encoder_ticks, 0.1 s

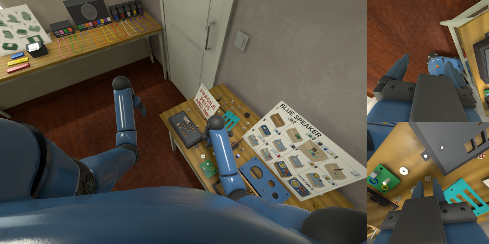R joints -22 5 101 0 -106 -84, 435 -73 813, 0 0 -100, 96 27 0, 26. L joints 19 21 94 0 -114 -19, 521 368 886, 0 0 -100, 0 -100 0, 94. Torso joints 676. Base. Camera 96 12 1586, 50 9 -86, 17 -98 0
1799,2104,3202,2046,837,1096,26,2265,2281,3114,2048,749,1831,94,676,0,0,2048

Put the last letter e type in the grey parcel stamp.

1797,2099,3170,2046,874,1103,26,2265,2281,3114,2048,749,1831,94,676,0,0,2048
